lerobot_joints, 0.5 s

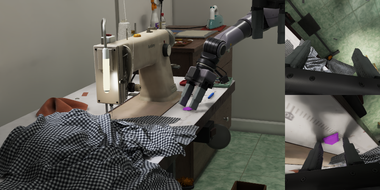R joints 17 77 -35 108 -119 45 -159, 460 -407 20, 54 11 -83, -19 98 1, 46. L joints 124 -7 -103 71 -53 86 -107, 397 -76 275, 0 0 -100, 0 100 0, 94. Torso joints 313. Camera 1122 870 440, -35 -90 -26, -93 37 -4
{"right_j1.pos": 16.9, "right_j2.pos": 76.8, "right_j3.pos": -35.3, "right_j4.pos": 108.5, "right_j5.pos": -119.3, "right_j6.pos": 45.4, "right_j7.pos": -158.6, "right_grip.pos": 49, "left_j1.pos": 123.6, "left_j2.pos": -7.1, "left_j3.pos": -103.5, "left_j4.pos": 71.2, "left_j5.pos": -52.8, "left_j6.pos": 85.9, "left_j7.pos": -107.0, "left_grip.pos": 100, "t1.pos": 313.3}

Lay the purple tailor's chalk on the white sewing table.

{"right_j1.pos": 18.0, "right_j2.pos": 90.9, "right_j3.pos": -31.7, "right_j4.pos": 117.6, "right_j5.pos": -107.7, "right_j6.pos": 45.7, "right_j7.pos": -156.7, "right_grip.pos": 100, "left_j1.pos": 123.6, "left_j2.pos": -7.1, "left_j3.pos": -103.5, "left_j4.pos": 71.2, "left_j5.pos": -52.8, "left_j6.pos": 85.9, "left_j7.pos": -107.0, "left_grip.pos": 100, "t1.pos": 313.4}
